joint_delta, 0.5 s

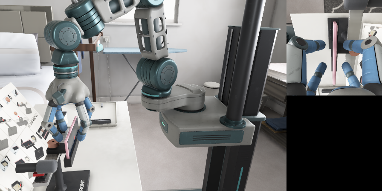R joints -27 -8 5 117 -1 57 78, 475 262 226, 1 2 -100, 74 -68 0, 60, tips 0 -39 158, 39 0 157, 0 40 158, -40 0 157. Torso joints 588. Base. Camera 324 803 533, -9 -93 -35, -100 9 2

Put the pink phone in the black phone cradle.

R498503459448497593502499t500500500i500500500m500499500r500500500 B500500500
